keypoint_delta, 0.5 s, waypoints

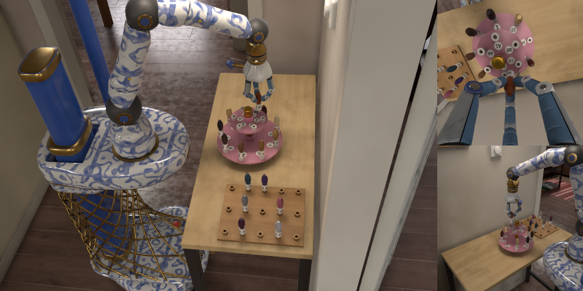R 42 1025 1174, 0 100 0, 78 0 63, 14, tips 0 -15 146, 12 7 146, -13 8 146. Base. Camera 2070, -6 73 68, 100 9 0

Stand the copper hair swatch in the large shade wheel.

R464542586508501510490501490t500507497i490495495m509493495 B500500500
